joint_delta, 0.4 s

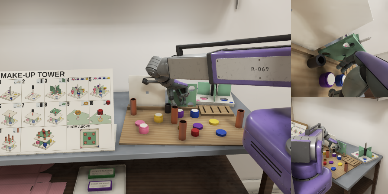R joints -34 78 153 -40 -88 76, 607 232 64, -23 -25 -94, 73 -69 0, 52, tips 15 14 122, 24 81 123, 7 81 122, -8 31 78, -19 32 70. Torso joints 695. Base. Camera -376 524 538, 91 -13 -39, -14 -99 -1

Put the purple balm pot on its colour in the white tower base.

R500487503500510508501t500500500i500500500m500500500r500500500l500500500
